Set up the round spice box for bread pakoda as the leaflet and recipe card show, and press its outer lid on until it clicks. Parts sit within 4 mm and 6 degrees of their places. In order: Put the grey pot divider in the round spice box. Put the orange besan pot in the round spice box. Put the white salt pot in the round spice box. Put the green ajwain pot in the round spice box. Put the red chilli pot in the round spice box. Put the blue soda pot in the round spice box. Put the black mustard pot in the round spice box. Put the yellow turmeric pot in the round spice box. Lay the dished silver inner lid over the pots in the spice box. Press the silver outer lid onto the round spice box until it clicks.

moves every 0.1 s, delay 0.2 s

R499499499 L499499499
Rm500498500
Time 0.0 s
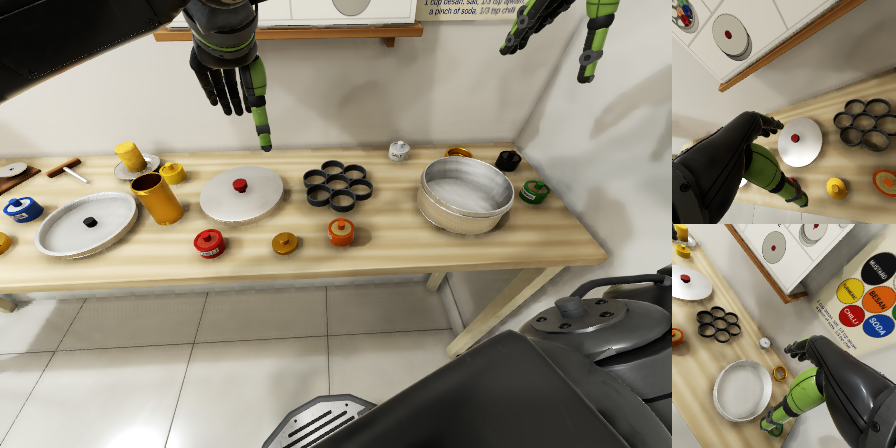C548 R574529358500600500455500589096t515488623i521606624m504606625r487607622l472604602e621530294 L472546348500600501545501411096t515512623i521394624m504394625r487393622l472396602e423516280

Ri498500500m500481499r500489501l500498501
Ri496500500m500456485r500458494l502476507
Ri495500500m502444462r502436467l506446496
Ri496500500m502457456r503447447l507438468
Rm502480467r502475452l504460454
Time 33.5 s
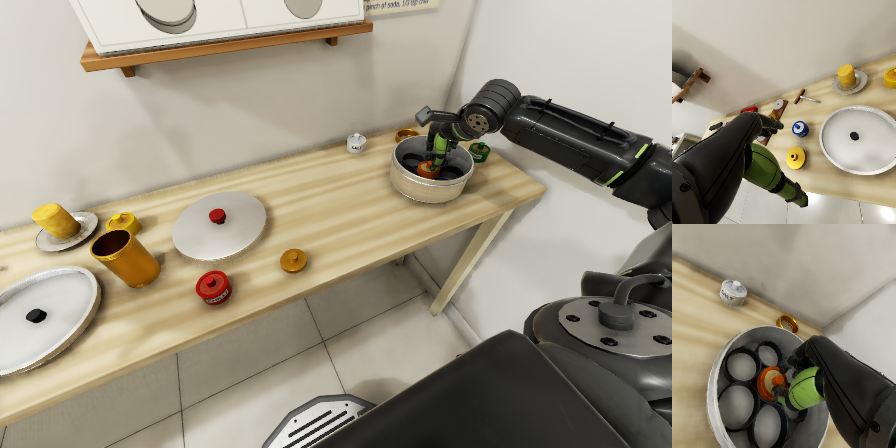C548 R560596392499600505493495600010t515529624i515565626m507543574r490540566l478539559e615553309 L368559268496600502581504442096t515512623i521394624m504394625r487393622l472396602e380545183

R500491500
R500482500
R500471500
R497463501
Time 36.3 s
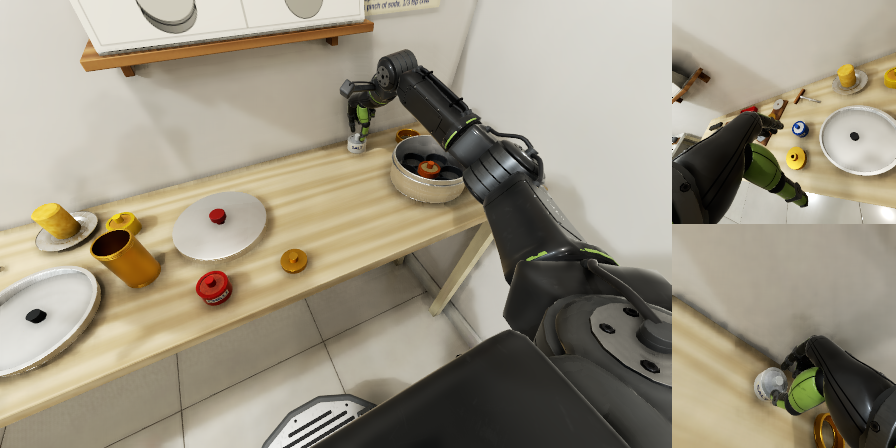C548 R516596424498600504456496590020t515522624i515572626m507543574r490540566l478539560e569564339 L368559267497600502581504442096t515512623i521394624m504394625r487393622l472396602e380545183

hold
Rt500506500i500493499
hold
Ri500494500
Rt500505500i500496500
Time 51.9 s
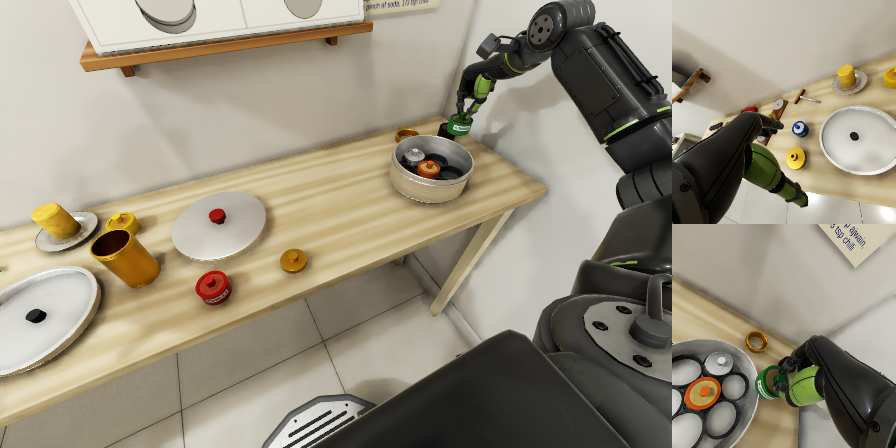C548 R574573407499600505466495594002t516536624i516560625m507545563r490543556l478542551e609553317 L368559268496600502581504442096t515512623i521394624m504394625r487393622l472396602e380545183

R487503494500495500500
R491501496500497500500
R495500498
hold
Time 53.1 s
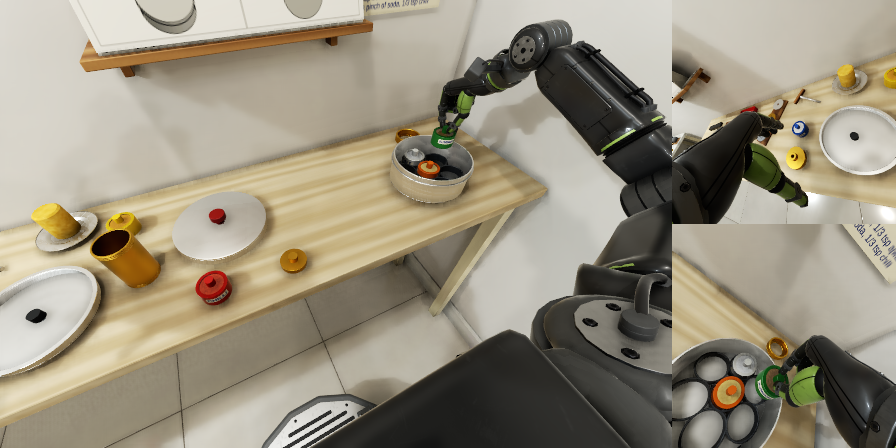C548 R568580403499600504456496590002t516536624i516560625m507545563r490543556l478542551e611554315 L368559268496600502581504442096t515512623i521394624m504394625r487393622l472396602e380545183

R500518500
R499513499
R499510499
R500508500
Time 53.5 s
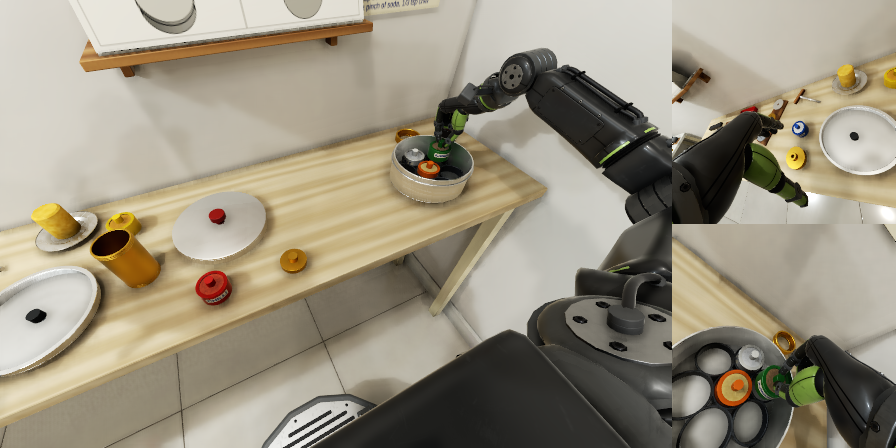C548 R568590403499600504456496590002t516536624i516560625m507545563r490543556l478542551e612555313 L368559268496600502581504442096t515512623i521394624m504394625r487393622l472396602e380545183

R500508500
R500508500
R500507499
R500506499t501509497i502490496
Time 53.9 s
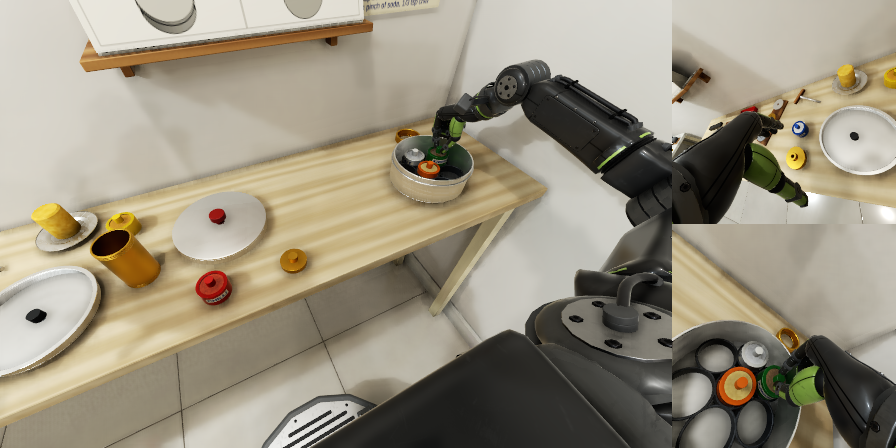C548 R568594403499600504456496590002t516536624i516560625m507545563r490543556l478542551e613555313 L368559268496600502581504442096t515512623i521394624m504394625r487393622l472396602e380545183

Rt500503499i500497499
Rt500499500i500501500
Rt500497500i499503500
Ri500503500
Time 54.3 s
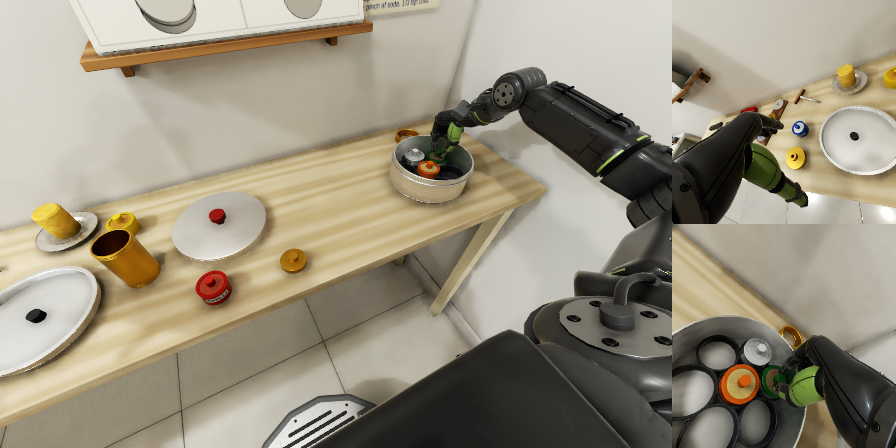C548 R568596403499600504456496590003t515535624i516561625m507545563r490543556l478542551e613556312 L368559268496600502581504442096t515512623i521394624m504394625r487393622l472396602e380545183

hold
Rt500498500i500500501m500500502r500499502l500499501
Rt500498500m500499505r500498504l500498504
Rt500498500i500499500m500499508r500499503l501498506
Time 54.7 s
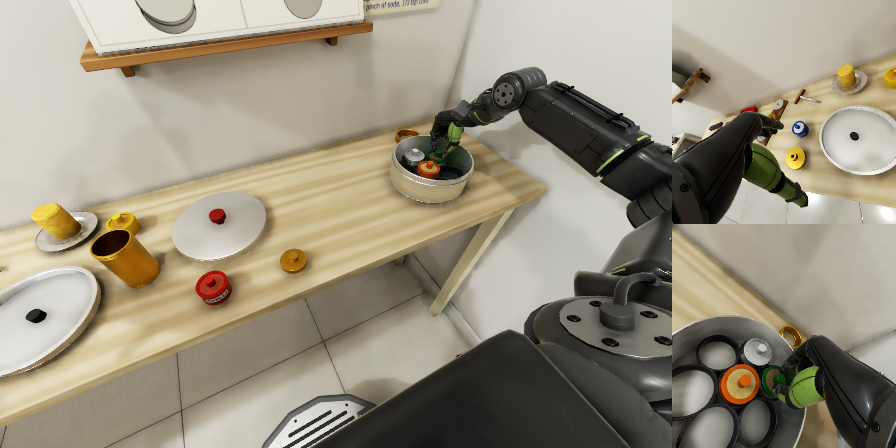C548 R568596403499600504456496590007t515532624i516564625m507545563r490543556l478542551e613555312 L368559268496600502581504442096t515512623i521394624m504394625r487393622l472396602e380545183

Ri500500499r500499506l500500504
Rl500500502
R500498500m499500502l500500502
R500491500m499500502r500500502
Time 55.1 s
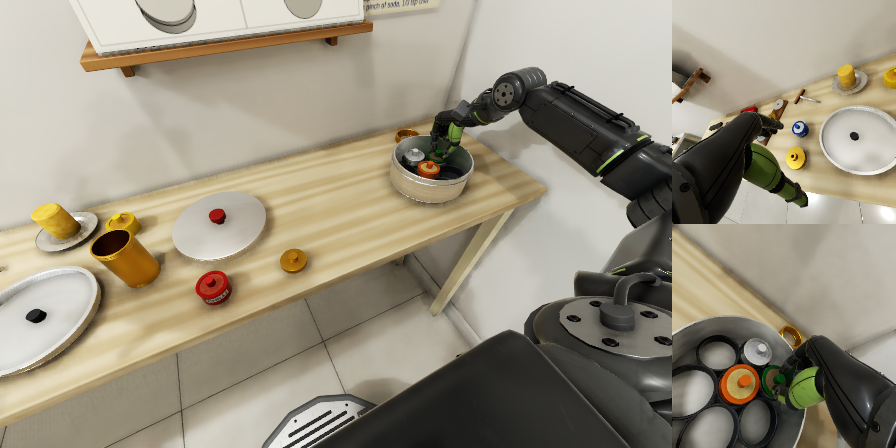C548 R568596403499600504456496590008t515530624i516563625m507543570r490541561l478540556e613555312 L368559268496600502581504442096t515512623i521394624m504394625r487393622l472396602e380545183

R499481500r500500502
R499469499m500500502l500500502
R497462497m500500502r500500502
R486462489500498500500r500499501
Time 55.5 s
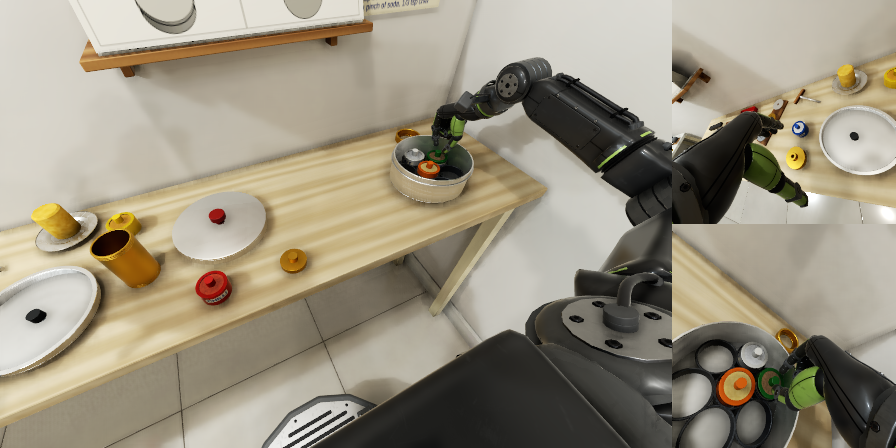C548 R568591403499600504456496590008t515530624i516564625m506543572r490541564l478540558e612555313 L368559268496600502581504442096t515512623i521394624m504394625r487393622l472396602e380545183

R473467479500497500500t500492500i500507500l501499501
R463477472500497500500
R458487469499496500500
R456495467499495500500
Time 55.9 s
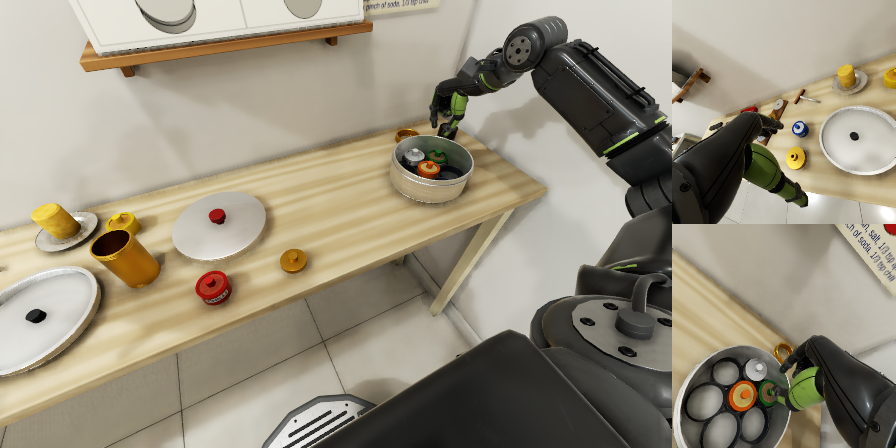C548 R558575396499600505453495588016t515525624i516569625m506543574r490540566l479539560e612553314 L368559268496600502581504442096t515512623i521394624m504394625r487393622l472396602e380545183

R456498467500495500500i499501500e498499503
R456501467500495501500
R457502467499494501500
R456504467499494500500
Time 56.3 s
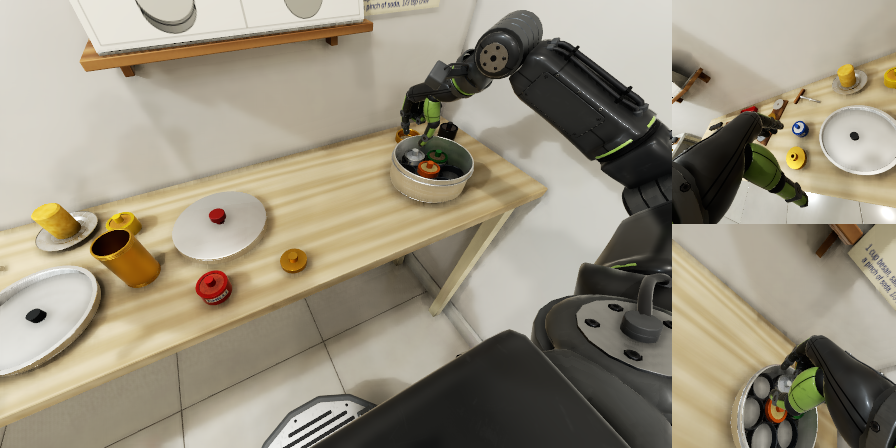C548 R542574383499600505448495585020t515523624i515571625m506543574r490540566l479539560e611553315 L368559268496600502581504442096t515512623i521394624m504394625r487393622l472396602e380545183

R456504468500494500500
R456505468500493500500
R457505467499493500500
R457506467499493500500
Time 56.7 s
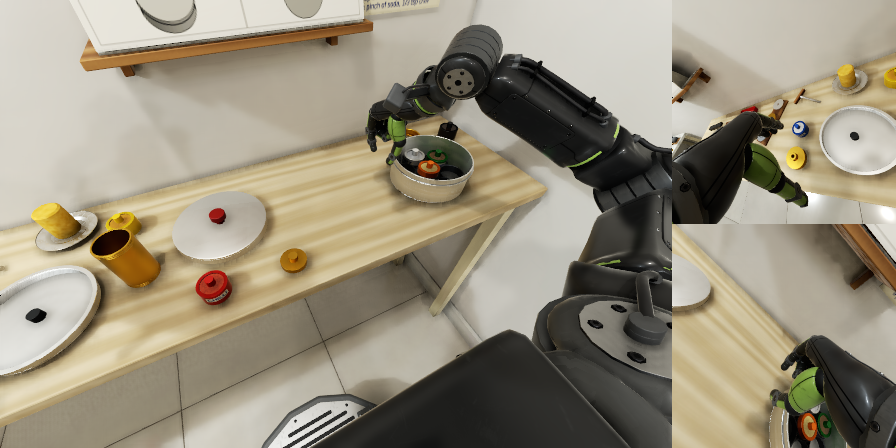C548 R521576367498600504439495579020t515522624i515571625m506543574r490540566l479539560e604557322 L368559268496600502581504442096t515512623i521394624m504394625r487393622l472396602e380545184

R456506467500493501500
R456506467500493501500e468507520
R457506467499493500500
R457505468500493500500
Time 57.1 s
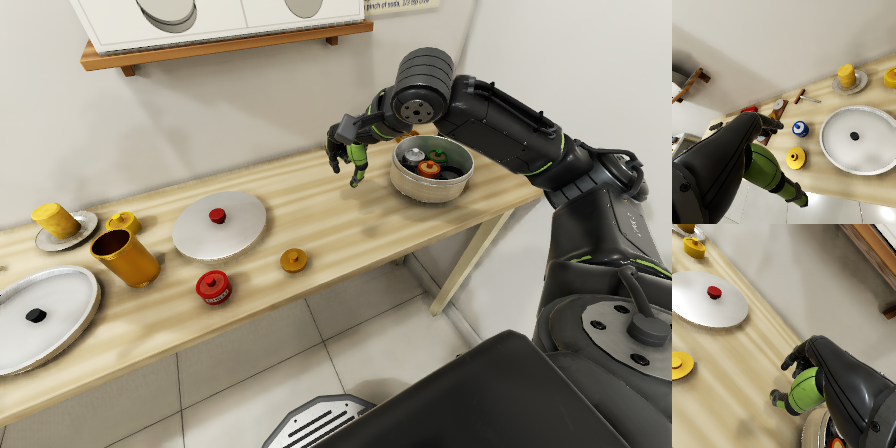C548 R502579352497600504431495573020t515522624i515571625m506543574r490540566l479539560e591561330 L368559268496600502581504442096t515512623i521394624m504394625r487393622l472396602e380545184

R457505467500493500500
R457504467500493500500
R457505467500494500500
R457506467500495501500
